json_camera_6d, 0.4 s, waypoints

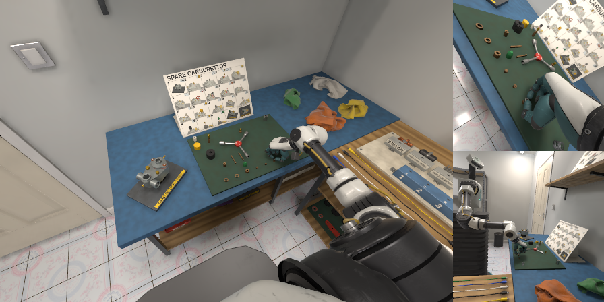R 216 36 854, 0 65 76, -82 -44 37, 0, tips 18 35 106, 19 55 108, 7 44 67, -10 41 60, -22 41 54. Base. Head -26 49. Camera 694, 0 -65 -76
{"arm": {"position": [0.216, 0.036, 0.854], "rotation": [-0.578, 0.622, -0.529, -0.816, -0.444, 0.370], "gripper": 0.000, "thumb": [0.018, 0.035, 0.106], "index": [0.019, 0.055, 0.108], "middle": [0.007, 0.044, 0.067], "ring": [-0.010, 0.041, 0.060], "little": [-0.022, 0.041, 0.054]}, "base": [0.000, 0.000, 0.000], "head": [-0.448, 0.851]}

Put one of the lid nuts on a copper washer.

{"arm": {"position": [0.194, -0.022, 0.785], "rotation": [-0.770, 0.483, -0.417, -0.638, -0.586, 0.500], "gripper": 0.000, "thumb": [0.017, 0.036, 0.105], "index": [0.020, 0.053, 0.106], "middle": [0.007, 0.044, 0.067], "ring": [-0.010, 0.041, 0.060], "little": [-0.021, 0.041, 0.054]}, "base": [0.000, 0.000, 0.000], "head": [-0.446, 0.851]}
